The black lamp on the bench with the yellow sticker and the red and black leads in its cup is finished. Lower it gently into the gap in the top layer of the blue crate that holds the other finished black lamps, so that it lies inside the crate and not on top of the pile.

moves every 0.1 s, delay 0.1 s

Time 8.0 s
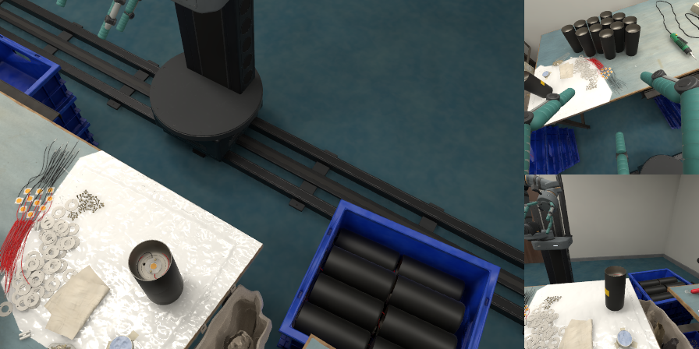C560 R414686439450569447413461531128e409626520

hold
B500501499
B500505498
B500511496
B500517493
B500522490
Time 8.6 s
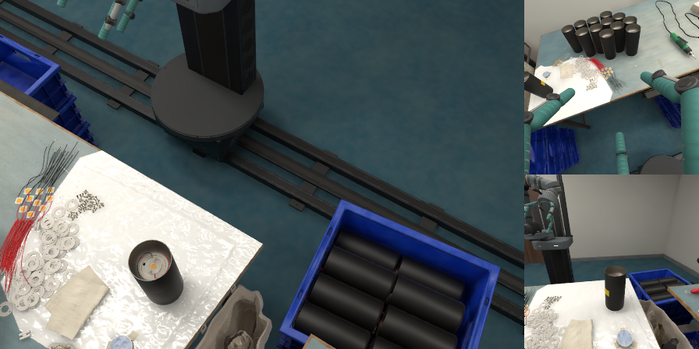C560 R415686437450569447414461532128e412626518

B500526488
B499531486
B498536484
B498542482
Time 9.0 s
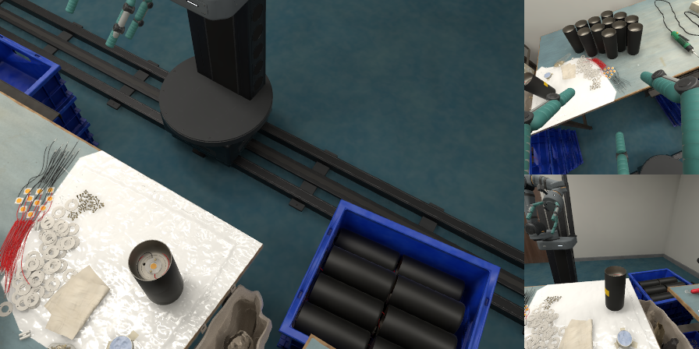C560 R419686433448569449415461535128e418626514

B498546480
B497550478
B495553477
B494557475
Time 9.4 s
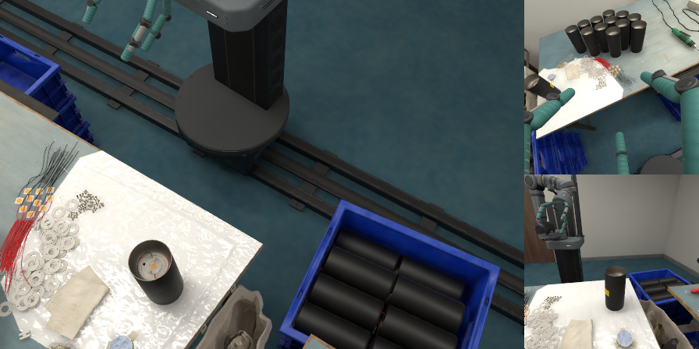C560 R430686423445569453417461541128e437626503

B493561474
B491564472
B489566471
B487567471
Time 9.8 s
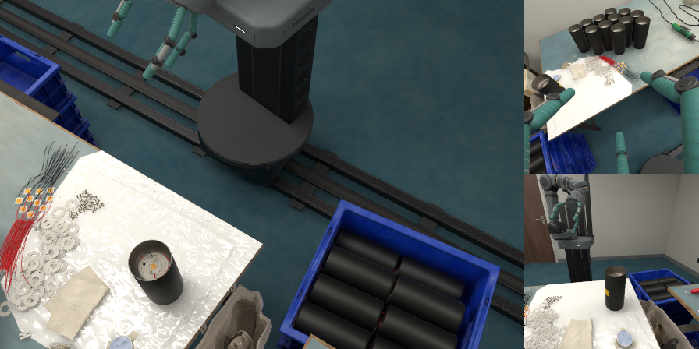C560 R442686414442569457420461546128e452626494

B486569470
B484570469
B481571469
B480571469
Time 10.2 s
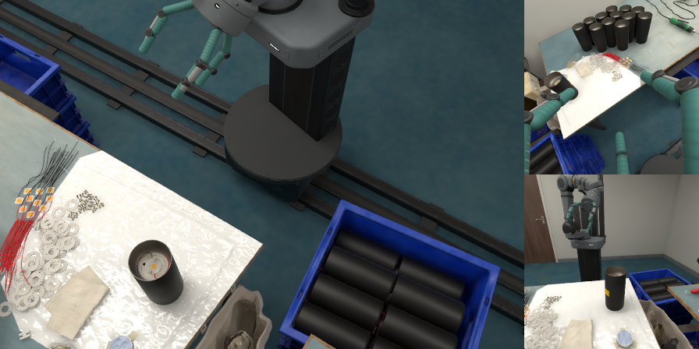C560 R457686403438569462425461553128e475626482

B479571469
B477570468
B475568469
B474566470
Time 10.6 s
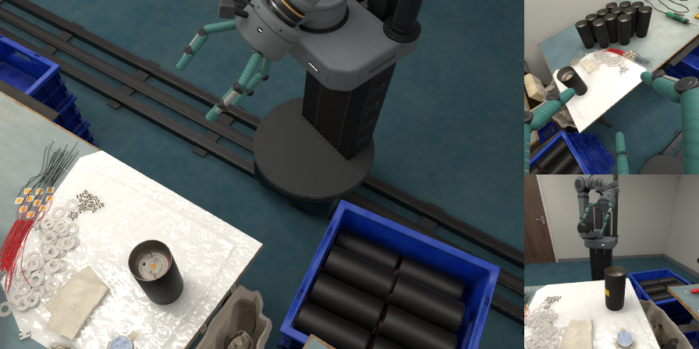C560 R474686391434569469430461560128e499626469

B473564471
B473561471
B473558472
B473555473
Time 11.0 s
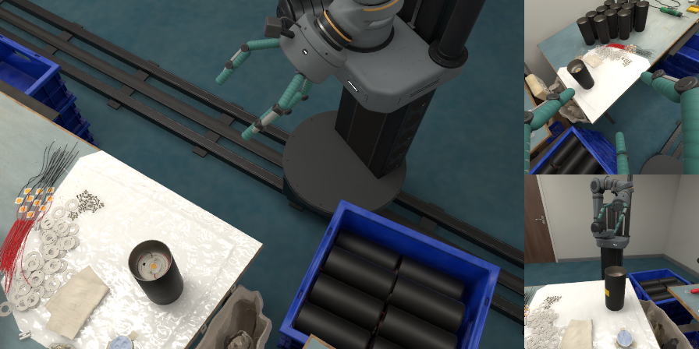C560 R493686381432569475437461567128e528626454

B473552475
B474547477
B475543478
B476539480
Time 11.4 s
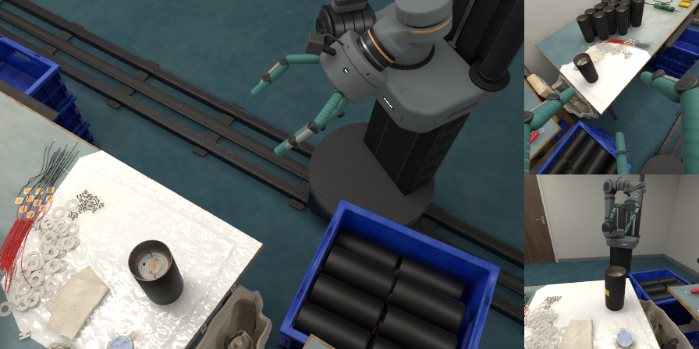C560 R507686374430569481442461572128e547626445

B478535482
B481531484
B483527486
B485522488
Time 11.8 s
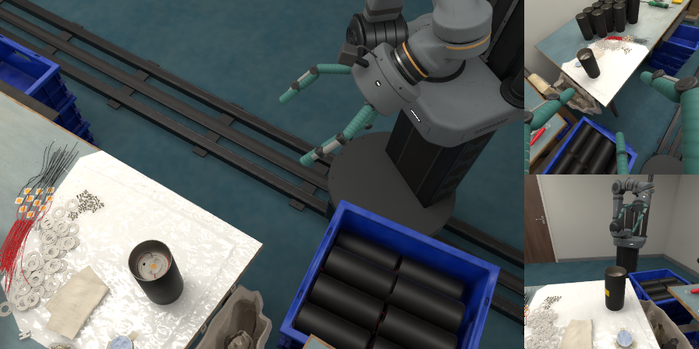C560 R517686370429569484446461575128e560626439

B487518490
B490513492
B493509495
B497505498
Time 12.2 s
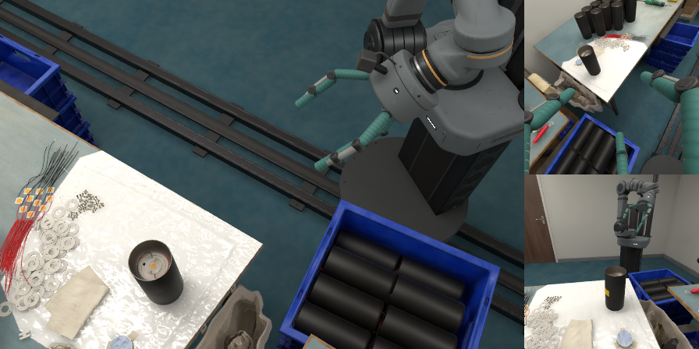C560 R522686368428569486448461576128e565626437

hold
hold
hold
hold
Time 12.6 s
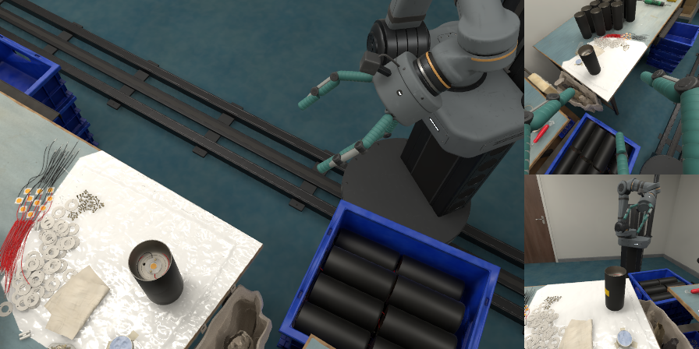C560 R522686368428569487448461576128e566626436

hold
R497501498495504498500
R493502497489509496492
R488503494483515494500
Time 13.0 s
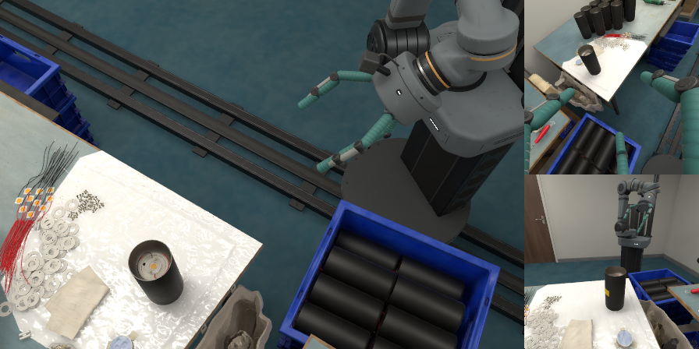C560 R522686367429569486450464579128e566626436

R486504493479518492487
R485504492477520491500
R485503492477521490493
R484504492478521490500
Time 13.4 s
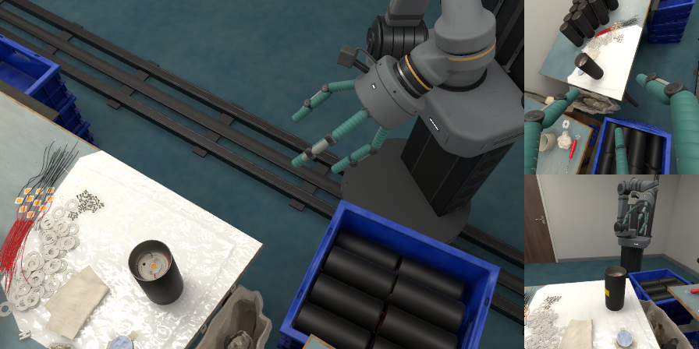C560 R515688364434573483475499597114e565626435

R484504491478521490494
R484504492478522490500
R485504492479522490493
R485504491479522490500
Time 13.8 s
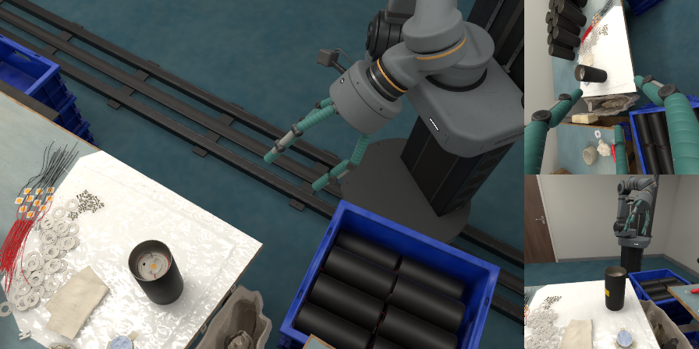C560 R508690360439577480510532594104e563627433

R485504491479522489493
R484504492480523489500
R484504492481523489493
R485504491481523489500
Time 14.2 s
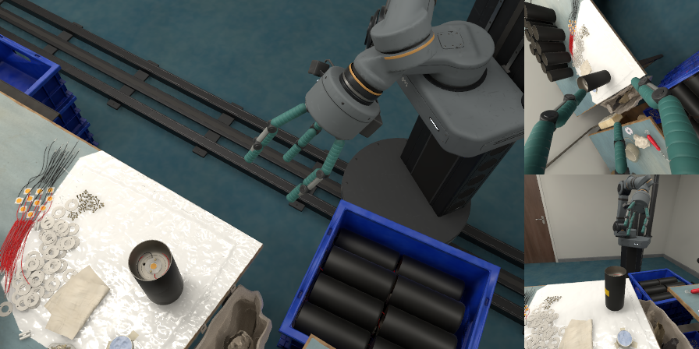C560 R502691357444580477543551574095e561627431

R485504491481524489493
R484504491481524489500
R484504490482524489493
R484504491483524488500
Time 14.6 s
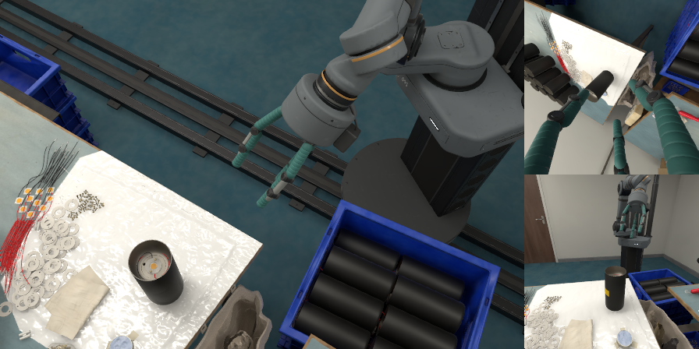C560 R495693352450582473576556531083e556629426

R485504490483525488493
R485504490483525489500
R485504490483525489493
R484505491483525488500
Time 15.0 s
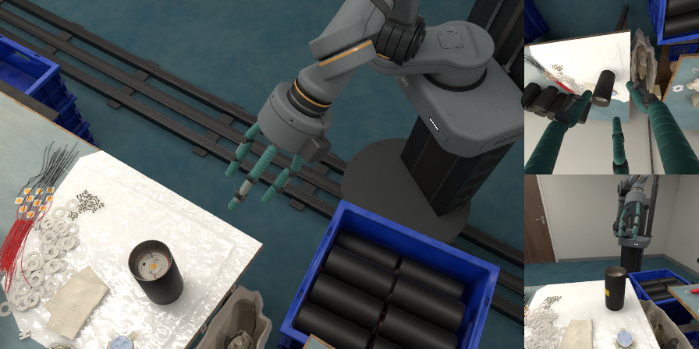C560 R489695349454584471589546491074e552631422

R484505491483525488493
R484504490484525488500
R484503490484525488494
R484504490485525487500
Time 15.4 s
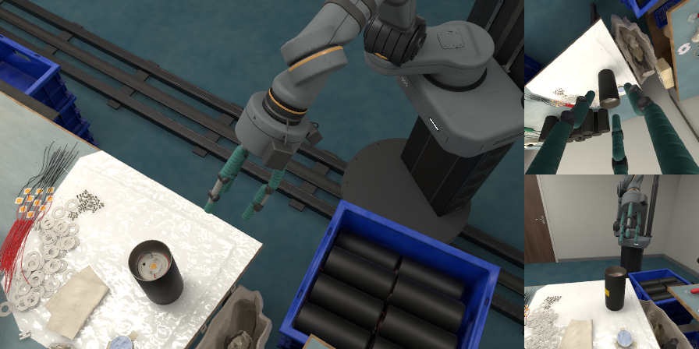C560 R482697344458585467583521449063e547633417

R484504490485526487493
R484505489485526487500
R484505489485526488496e485511492
R484504489485526487500
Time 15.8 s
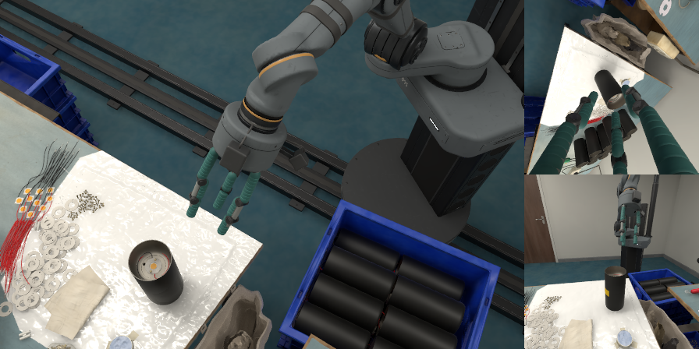C560 R475699340462585464557492419052e541637412

R483504490486525487500
R484504489486525487500
R485504489487525487500
R487503492489520489500
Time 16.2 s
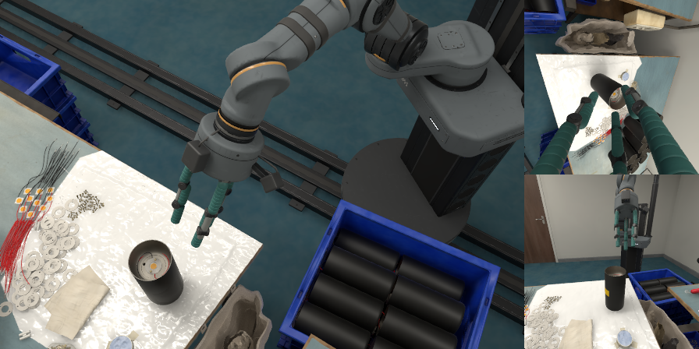C560 R467701334465585461513463408051e532643406

R490503494492514493500
R495501497496508497500
hold
R500499500500500500500
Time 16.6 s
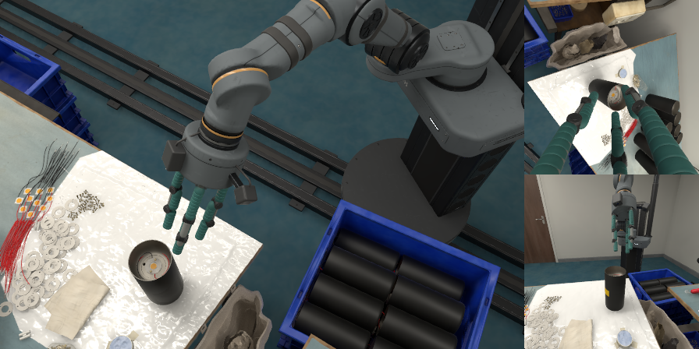C560 R464702332466585459491454412051e531645404

hold
hold
R497508495
R493517490
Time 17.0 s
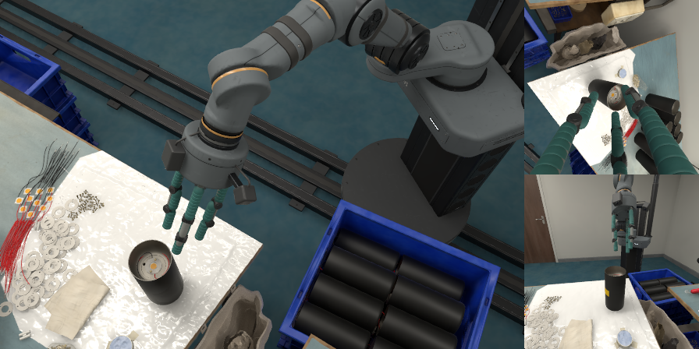C560 R464702332466585459492454412051e530645404

R490523485
R488524483
R489525485
R490523488
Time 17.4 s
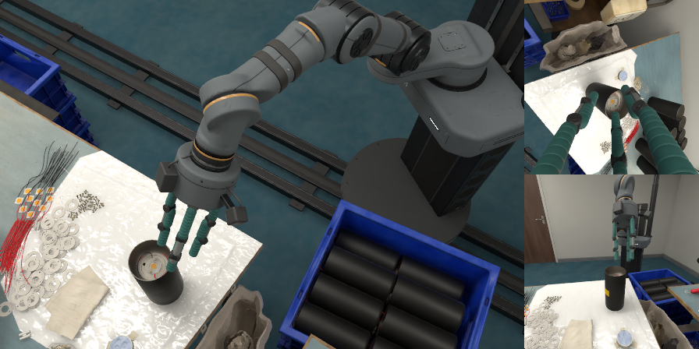C560 R459712326466585459492454411051e525653397

R492519491
R494515493
R495512494
R495509495
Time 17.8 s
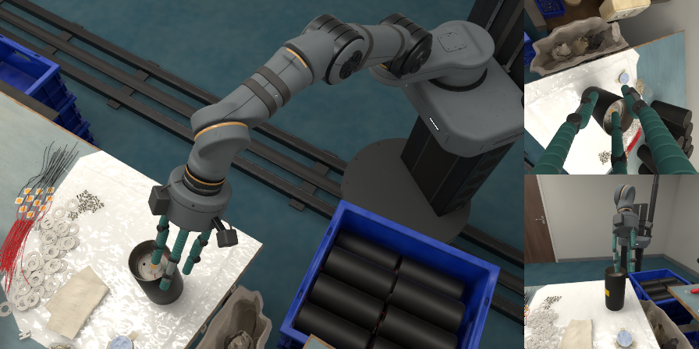C560 R456720322466585459492454412051e523658394

R497505497
hold
hold
R500500500499500500460
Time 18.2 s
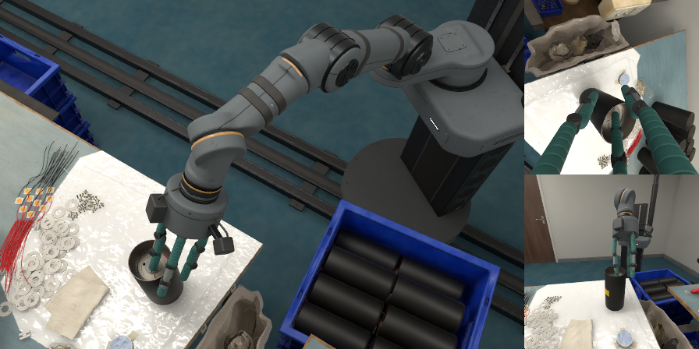C560 R455722321466585459492454412051e522660393

R500501500499500500460
R500500500500500500460
R501499500500500500460
R500500500500500500460
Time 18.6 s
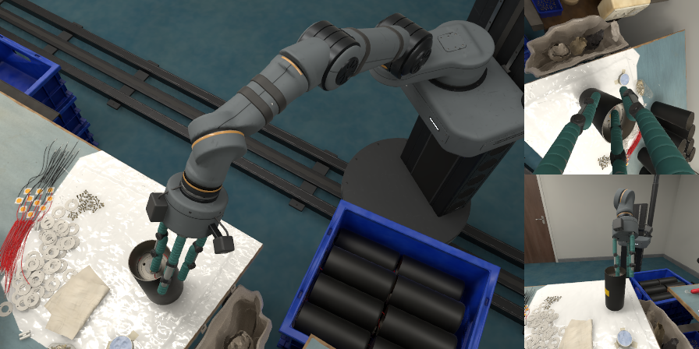C560 R455722321466584459492453412039e522660393

hold
R500500500
hold
hold
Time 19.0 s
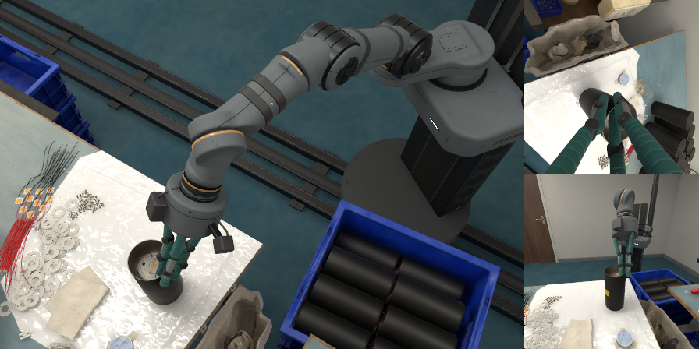C560 R455722321466584459492453412013e522659394

hold
hold
hold
hold
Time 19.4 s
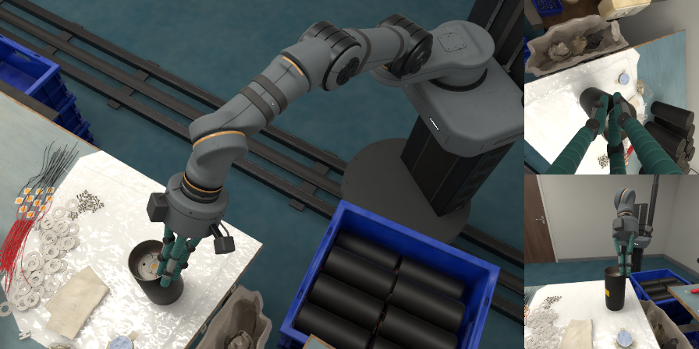C560 R455722321466585459492454412012e522659393

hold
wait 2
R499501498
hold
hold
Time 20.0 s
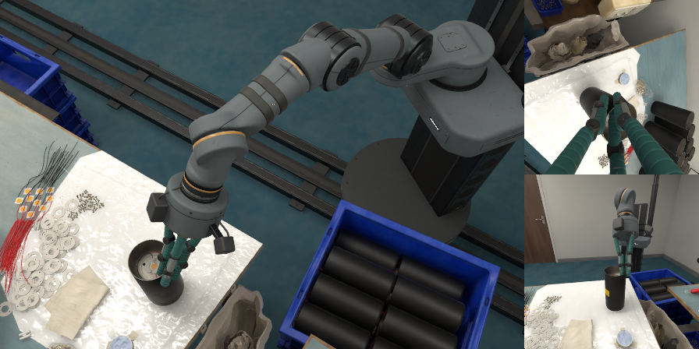C560 R455722321466585459491454412012e522660393

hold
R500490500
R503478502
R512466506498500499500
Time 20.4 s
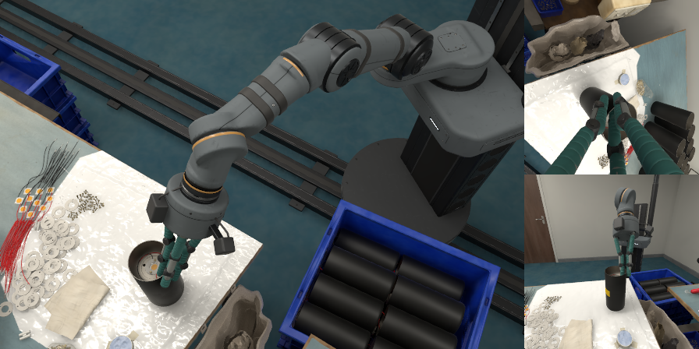C560 R455721321466585459492454412012e523659393

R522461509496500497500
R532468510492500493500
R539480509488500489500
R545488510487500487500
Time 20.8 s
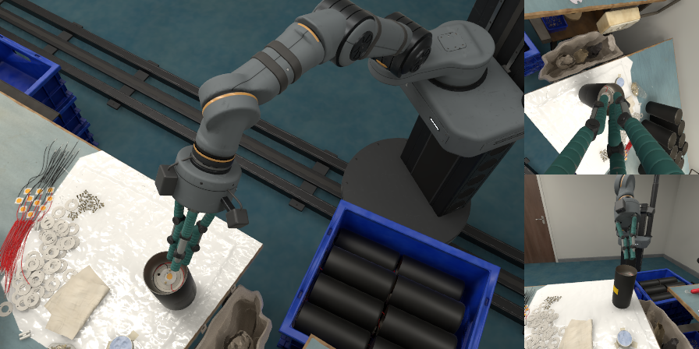C560 R464706324470583453489448415011e528649401

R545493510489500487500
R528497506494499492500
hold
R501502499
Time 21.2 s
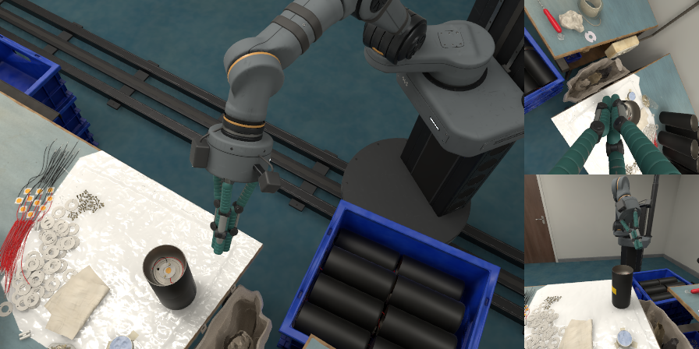C560 R480702328482578440481438424002e534641414

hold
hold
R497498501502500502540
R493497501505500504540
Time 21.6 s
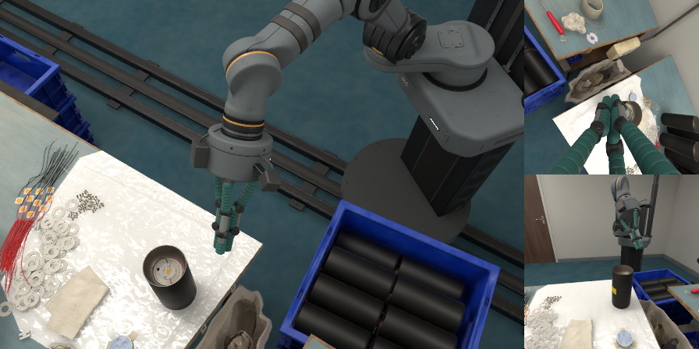C560 R481702327483579440480438424002e534641414

R489496502507500507540
R486497504509500508540
R485499505510500509535
R485501504510501509500
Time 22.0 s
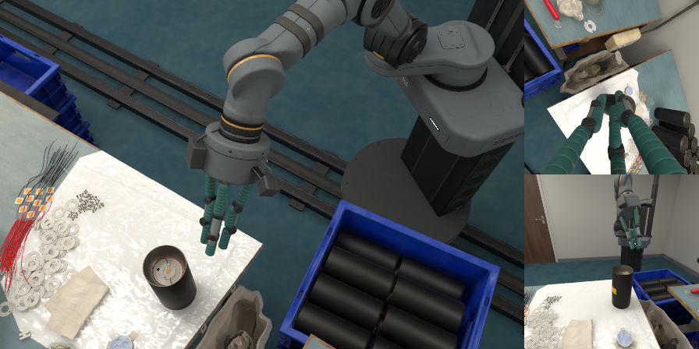C560 R476701329476582448486444418025e534641410

R488502503508501508500
R491502502505500506500
R495502501503500503500
hold
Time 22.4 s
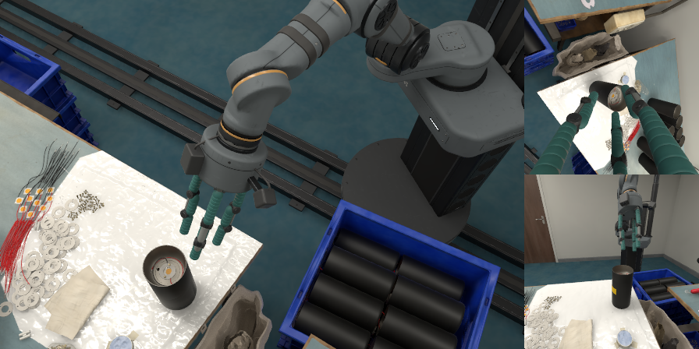C560 R471702330466584458492453412051e535642405

hold
hold
hold
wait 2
R501500501
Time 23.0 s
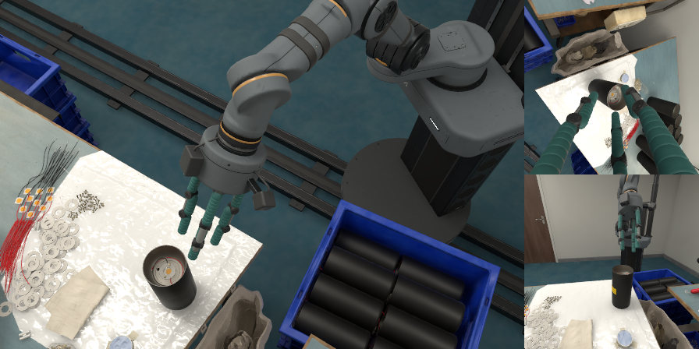C560 R470702330466585459492454412051e535642405

hold
hold
hold
R496508494
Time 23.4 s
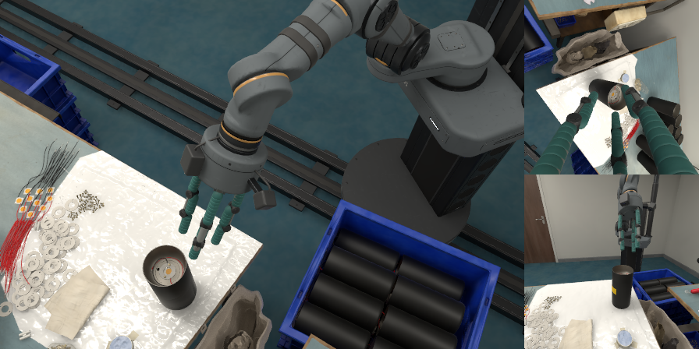C560 R471702330466585459492454412051e535642405

R492516489
R490523484
R489524482
R489524484
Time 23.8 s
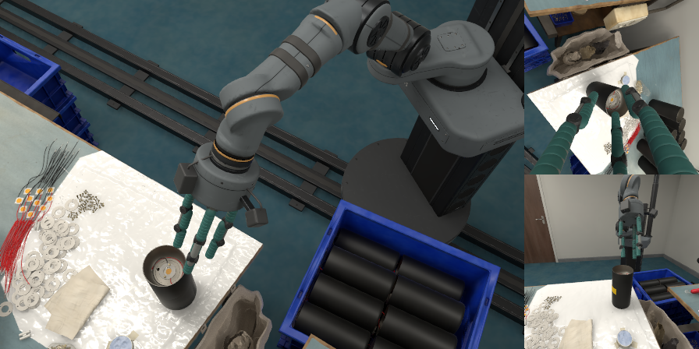C560 R467711324466585459491454412051e531648399

R490523487
R492520491
R493515493
R495512494
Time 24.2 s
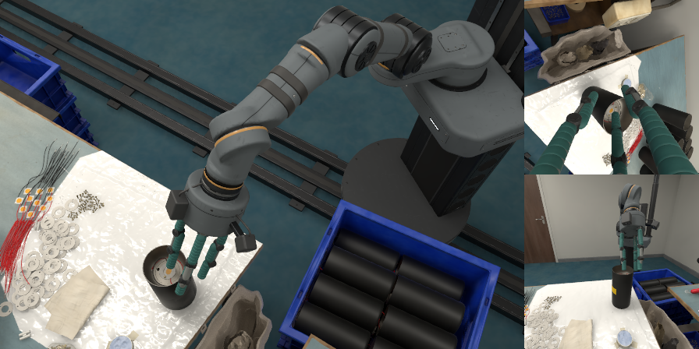C560 R463719320466585459491454412051e528653395

R496510495
R498505497
R499501499
hold
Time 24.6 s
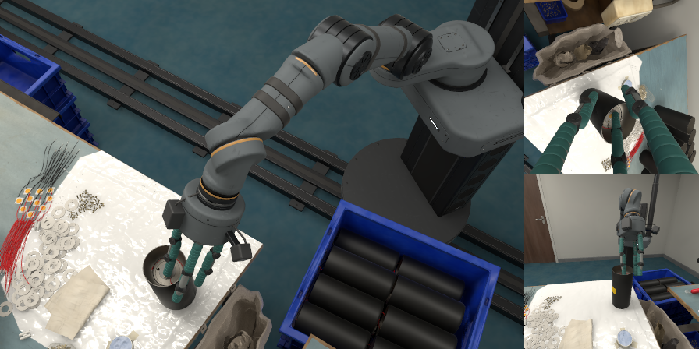C560 R462722318466585459492454412051e527656393

R500500500500500500460
R500500500500500500460
R500500500500500500460
R500500500500500500460
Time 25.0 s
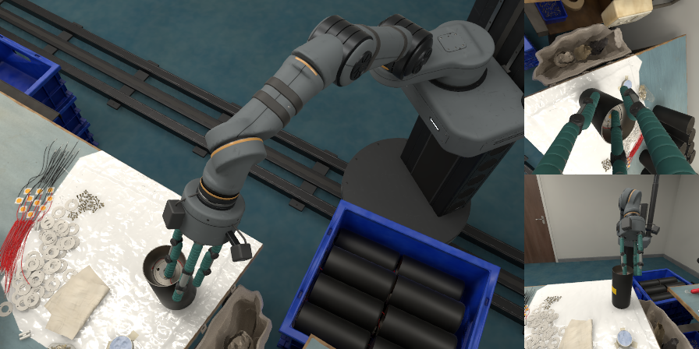C560 R462722318466585459492454412042e527656392

R500500500500500500462
hold
hold
hold
